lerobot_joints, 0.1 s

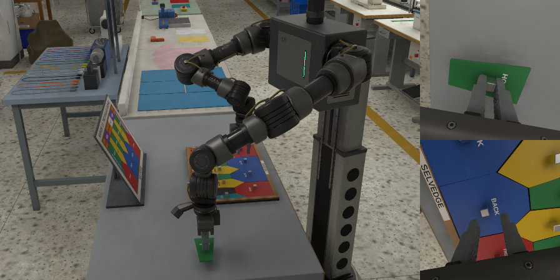R joints 75 11 -126 137 -73 -39 -37, 247 -161 65, 0 0 -100, 95 -30 0, 31. L joints 81 22 -123 49 -57 15 -75, 633 340 54, 0 0 -100, -34 -94 0, 12. Torso joints 837. Base. Camera 1076 1433 955, -35 -83 -42, -92 40 -2
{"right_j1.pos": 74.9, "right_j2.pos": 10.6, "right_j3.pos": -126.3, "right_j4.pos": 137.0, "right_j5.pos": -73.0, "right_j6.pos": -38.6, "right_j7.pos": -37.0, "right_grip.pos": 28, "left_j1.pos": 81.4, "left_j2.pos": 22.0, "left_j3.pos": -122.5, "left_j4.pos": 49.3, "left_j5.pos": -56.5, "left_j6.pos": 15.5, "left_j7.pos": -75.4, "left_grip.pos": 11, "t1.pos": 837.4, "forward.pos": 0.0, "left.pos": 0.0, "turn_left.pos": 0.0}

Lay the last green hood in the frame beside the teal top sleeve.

{"right_j1.pos": 80.1, "right_j2.pos": 17.2, "right_j3.pos": -126.0, "right_j4.pos": 140.6, "right_j5.pos": -70.7, "right_j6.pos": -36.0, "right_j7.pos": -42.2, "right_grip.pos": 65, "left_j1.pos": 81.8, "left_j2.pos": 24.5, "left_j3.pos": -114.4, "left_j4.pos": 63.5, "left_j5.pos": -61.7, "left_j6.pos": 4.9, "left_j7.pos": -55.0, "left_grip.pos": 0, "t1.pos": 837.5, "forward.pos": 0.0, "left.pos": 0.0, "turn_left.pos": 0.0}
